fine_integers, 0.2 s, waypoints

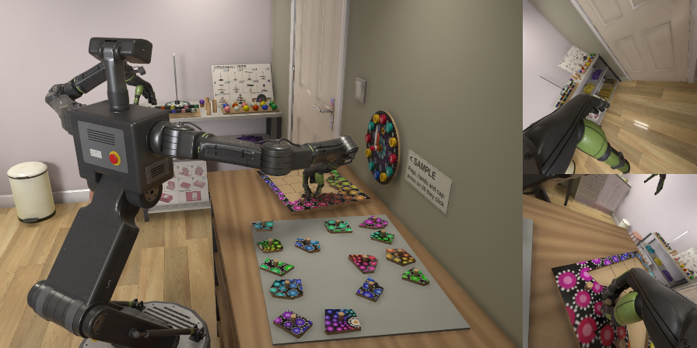R 353 -541 37, 0 1 -100, 14 99 1, 6, tips 15 35 124, 24 56 126, 6 56 125, -10 42 60, -22 40 54. L 413 269 234, 0 0 -100, -100 0 0, 96, tips 15 12 123, 21 -106 124, 4 -106 125, -13 -107 122, -28 -104 102. Base. Camera -999 -1102 748, 80 45 -40, 49 -87 0
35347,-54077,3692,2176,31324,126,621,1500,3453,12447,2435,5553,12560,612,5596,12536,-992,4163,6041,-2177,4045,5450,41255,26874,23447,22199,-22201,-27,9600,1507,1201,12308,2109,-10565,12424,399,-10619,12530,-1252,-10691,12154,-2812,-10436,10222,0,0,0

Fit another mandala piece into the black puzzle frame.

35268,-54185,3604,2168,31328,121,0,1498,3863,12344,2359,5341,12457,589,5298,12468,-966,4163,5981,-2150,4045,5452,41256,26869,23447,22194,-22197,-30,9600,1507,1201,12308,2109,-10565,12424,399,-10619,12530,-1252,-10691,12154,-2812,-10436,10222,-15,-13,2
